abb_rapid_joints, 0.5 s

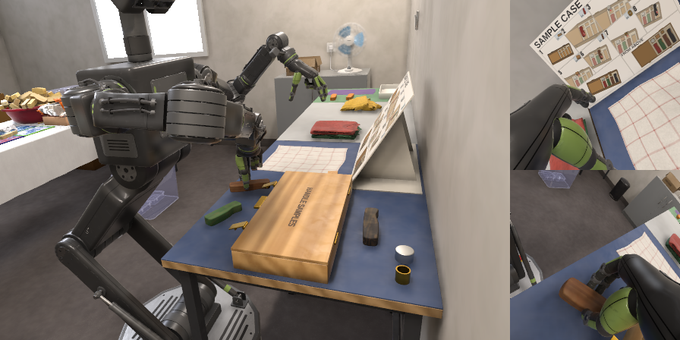R joints 94 19 -110 119 98 -37 -23, 256 62 40, -1 0 -100, -42 91 0, 28, tips 15 26 124, 24 69 125, 6 69 125, -10 43 55, -22 42 51. L joints -13 67 50 120 76 -95 12, 351 464 198, 0 0 -100, -100 0 0, 96, tips 15 12 123, 23 -106 124, 6 -106 125, -10 -40 67, -21 -39 60. Torso joints 337. Base. Camera 634 -781 446, -35 86 -37, 93 35 -9
T_ROB_R: MoveAbsJ [93.6,19.1,-109.9,119.4,98.3,-36.8,-22.9], vmax, fine, tool0;
T_ROB_R: g_MoveTo 27.5;
T_ROB_R: Set_thumb [15.2,26.2,124.2];
T_ROB_R: Set_index [24.0,68.7,125.5];
T_ROB_R: Set_middle [6.1,68.8,125.1];
T_ROB_R: Set_ring [-10.5,43.4,55.4];
T_ROB_R: Set_little [-21.9,41.7,50.6];
T_ROB_L: MoveAbsJ [-13.1,66.6,49.9,120.2,75.9,-95.2,11.6], vmax, fine, tool0;
T_ROB_L: g_MoveTo 96.0;
T_ROB_L: Set_thumb [15.1,12.3,123.0];
T_ROB_L: Set_index [23.2,-105.5,124.3];
T_ROB_L: Set_middle [5.9,-106.2,125.3];
T_ROB_L: Set_ring [-10.1,-40.3,66.7];
T_ROB_L: Set_little [-21.1,-38.9,59.7];
Set_torso [337.2];
Set_base [0.0,0.0,0.0];

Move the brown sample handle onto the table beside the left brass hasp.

T_ROB_R: MoveAbsJ [92.4,18.8,-111.8,118.6,96.7,-34.8,-23.5], vmax, fine, tool0;
T_ROB_R: g_MoveTo 12.1;
T_ROB_R: Set_thumb [17.1,45.3,119.1];
T_ROB_R: Set_index [22.9,58.8,123.2];
T_ROB_R: Set_middle [5.7,59.8,122.1];
T_ROB_R: Set_ring [-10.7,43.7,55.2];
T_ROB_R: Set_little [-21.4,41.7,50.6];
T_ROB_L: Set_thumb [15.0,12.0,123.1];
T_ROB_L: Set_index [23.1,-105.6,124.2];
T_ROB_L: Set_ring [-10.1,-40.4,66.4];
T_ROB_L: Set_little [-20.8,-38.9,59.7];
Set_base [-0.1,-0.1,0.0];
